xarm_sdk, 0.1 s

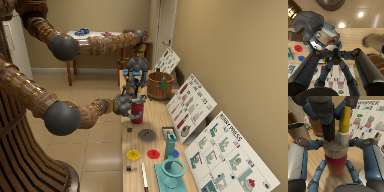R 670 176 128, 62 71 -32, 38 -64 -67, 96, tips 0 -59 178, 58 1 178, 4 57 178, -56 -6 178. L 668 200 250, 0 0 -100, -81 59 0, 25, tips 0 22 178, 22 0 178, 0 -22 178, -22 1 178. Base. Camera 725 -922 783, -1 88 -47, 100 4 6
right.set_servo_cartesian([670.2, 176.0, 128.0, -115.8, -41.9, -23.4])
right.set_gripper_position(416)
right.move_thumb(0.0, -58.6, 178.1)
right.move_index(57.6, 1.1, 178.1)
right.move_middle(4.5, 56.7, 177.5)
right.move_ring(-55.7, -5.6, 177.5)
left.set_servo_cartesian([667.7, 200.4, 249.6, 180.0, 0.1, -126.0])
left.set_gripper_position(109)
left.move_thumb(0.0, 22.3, 177.8)
left.move_index(22.2, 0.1, 178.3)
left.move_middle(0.2, -22.3, 177.7)
left.move_ring(-22.3, 0.6, 178.1)
base.move(0.0, 0.0, 0.0)

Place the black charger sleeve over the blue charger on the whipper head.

right.set_servo_cartesian([670.7, 175.7, 126.9, -115.0, -42.2, -24.0])
right.set_gripper_position(352)
right.move_thumb(2.0, -38.6, 172.2)
right.move_index(28.3, -17.5, 167.1)
right.move_middle(-17.3, 29.8, 168.5)
right.move_ring(-30.3, 17.5, 168.4)
left.set_servo_cartesian([668.2, 200.6, 248.0, 179.9, 0.1, -124.5])
left.set_gripper_position(105)
left.move_thumb(0.0, 23.3, 177.8)
left.move_index(23.2, 0.1, 178.3)
left.move_middle(0.2, -23.3, 177.7)
left.move_ring(-23.3, 0.6, 178.1)
base.move(-0.1, -0.1, 0.0)
